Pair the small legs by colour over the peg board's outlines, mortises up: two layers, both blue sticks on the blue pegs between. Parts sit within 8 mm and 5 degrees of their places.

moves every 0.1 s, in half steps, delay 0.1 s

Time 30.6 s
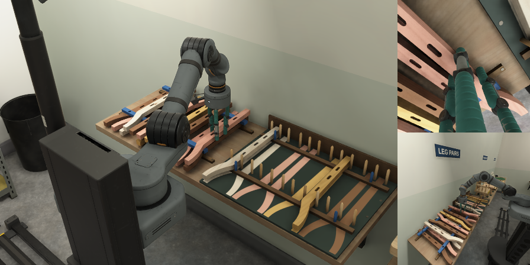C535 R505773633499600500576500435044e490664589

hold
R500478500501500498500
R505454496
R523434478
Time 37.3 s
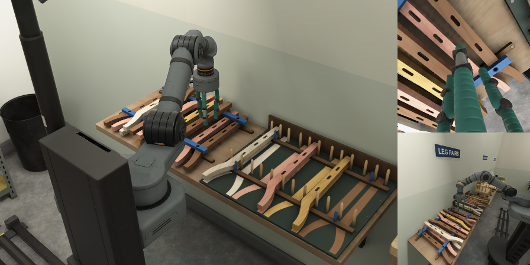C535 R491760646500600499574500433055e479666593

R466500534
R488500514
hold
hold
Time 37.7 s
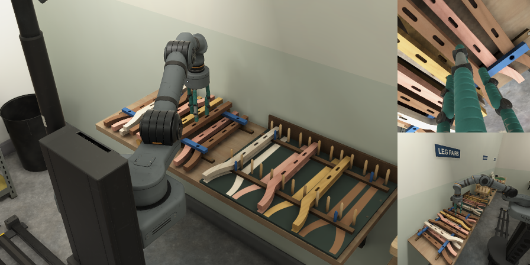C535 R486760650499600500574501432055e476669595

hold
R499520502501500498500
R499538502
R497544501
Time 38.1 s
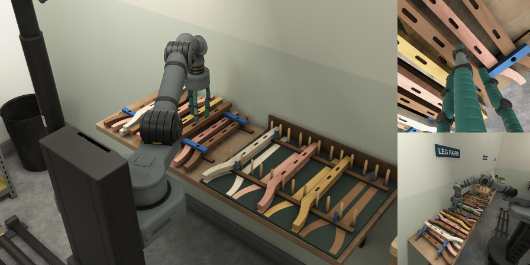C535 R486764651500600500574500432055e475671596

R500540500
R500534500500500500500
R500528500
R502516501
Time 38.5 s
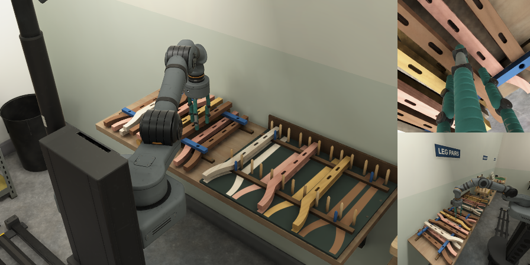C535 R486772651500600500574500432055e476676597

hold
hold
R500498500500500500477
hold
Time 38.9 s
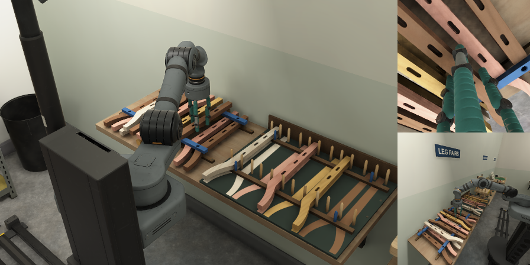C535 R486773651500600500574500432054e476676597

hold
hold
hold
hold
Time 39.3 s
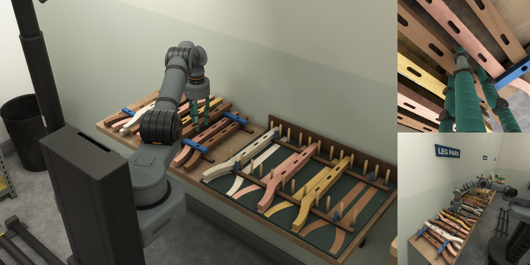C535 R486773651500600500574500432044e476676598

hold
hold
R500478500
R505454496
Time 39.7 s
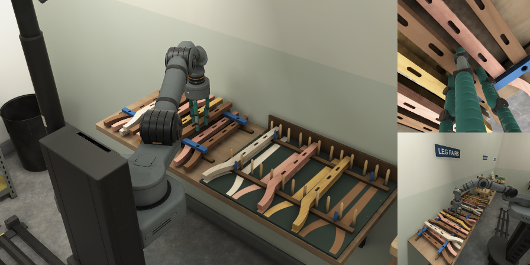C535 R486771651500600500574500432044e476675597

R523436478
R547432455
R572452434
R589480419
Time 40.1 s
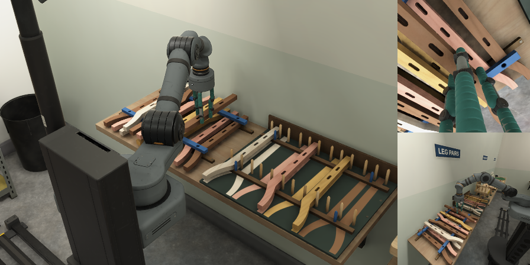C535 R495759642501600501574500433044e481661590

R595496413
R594496414
R592496413
R592498413
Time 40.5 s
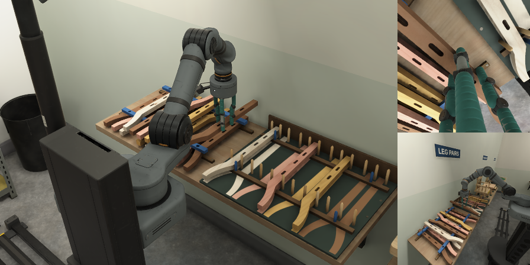C535 R514758626500600501574500432044e492654581

R592500413
R594498414
R593498416
R593498416
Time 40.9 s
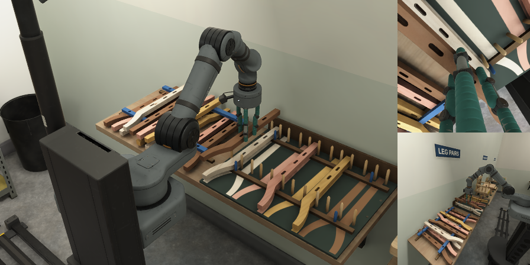C535 R537758605500600500574500433044e509649567

R592500413
R592498413
R594498414
R593498416
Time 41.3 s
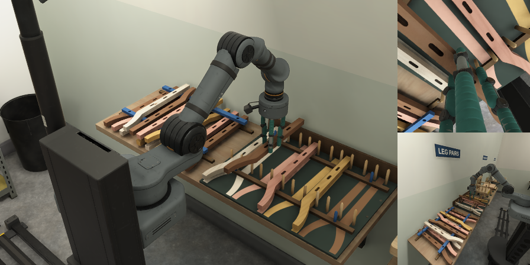C535 R557758586500600500574500433044e522650554

R593500416
R593498416
R594498414
R594498414
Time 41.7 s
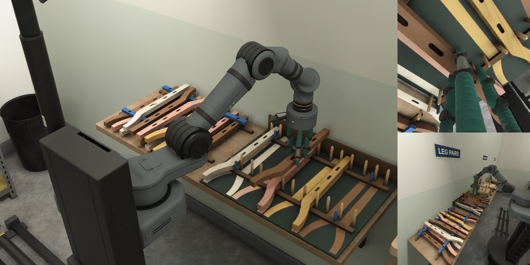C535 R578758567500600500574500433044e534654542

R594500414
R593500416
R590502417
R586504421
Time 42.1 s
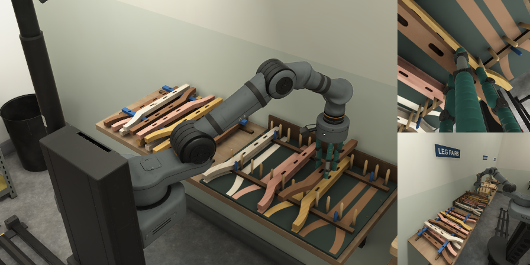C535 R598759548500600499574500432044e547663530

R568510441501500498500
R545514463
R522508485
R506500497
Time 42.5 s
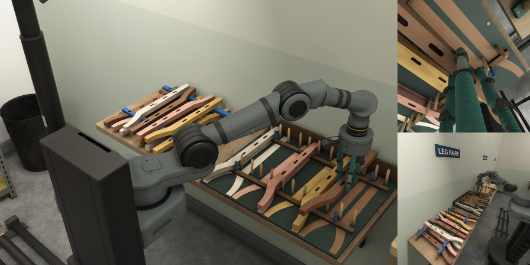C535 R608761539500600500574500433044e553674523

hold
hold
R502516501
R501532503502500501500
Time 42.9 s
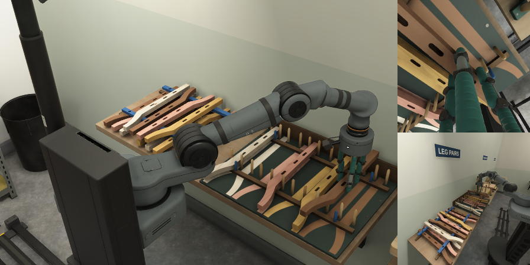C535 R608762539500600500574500432044e553674523

R501542503
R500544500
R500550500500500500500
R500554500
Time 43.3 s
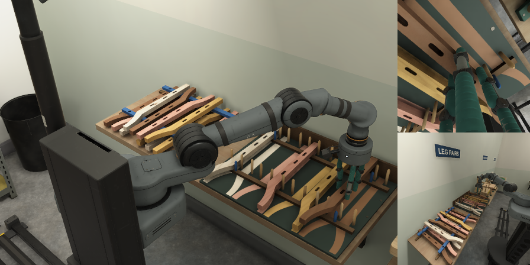C535 R608773539500600500574500432044e555681524

R500546500
R500530500
R500514500
hold
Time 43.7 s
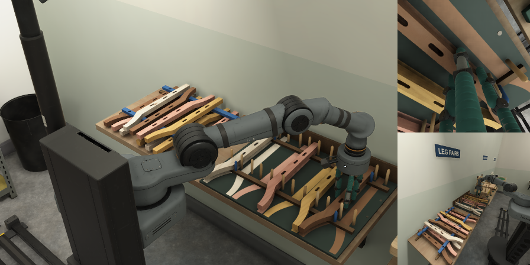C535 R608779539500600500574500432044e556686524

hold
R502500501
hold
hold
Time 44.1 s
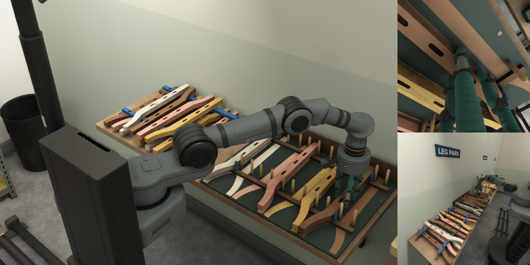C535 R609779539500600500574500432044e556686524

hold
R498502499500500500510
R500502500500500500508
hold
hold
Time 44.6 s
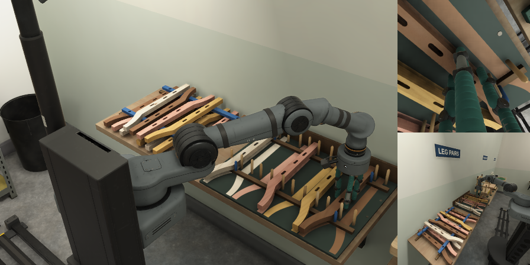C535 R609780539500600500574500432052e556686524

R500498500
R498484499
R498464499
R491436509
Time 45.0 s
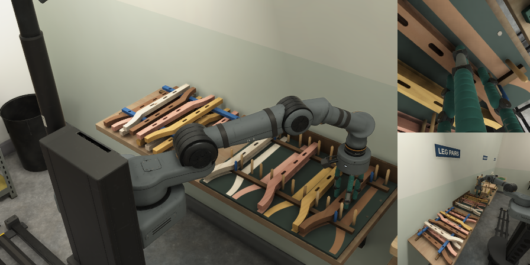C535 R609777539500600500574500432052e555683524

R477414522499500502506
R451420544
R427446563
R412474578
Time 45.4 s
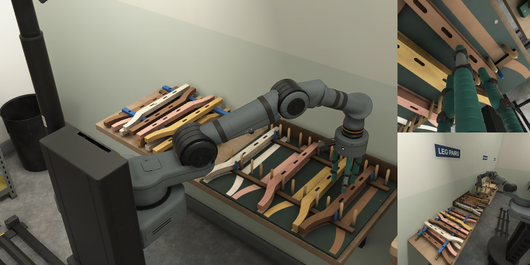C535 R601761546500600500574500432058e548665529

R411490581
R411498581
R411500581
R409500580
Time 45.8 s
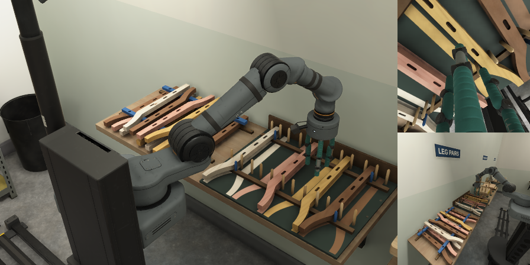C535 R582759564500600500574500432058e536655541

R409500580
R411500581
R411502581
R411500581500500500500
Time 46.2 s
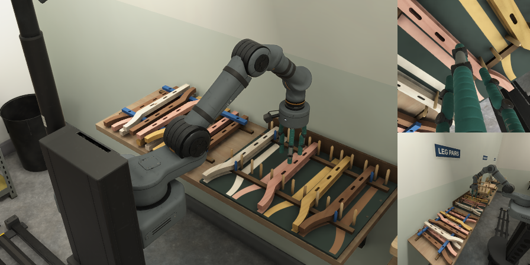C535 R562759582500600500574500432058e524651553

R411500581
R411500581
R411502581
R411502581
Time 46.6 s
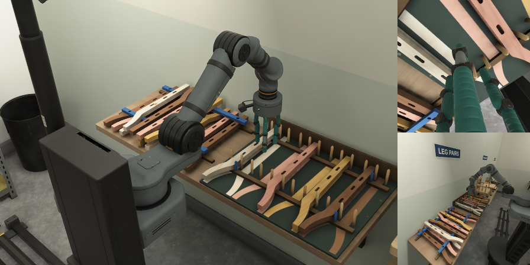C535 R545760597500600500574500432058e514650562

R411500581
R411500581
R412500579
R413500580
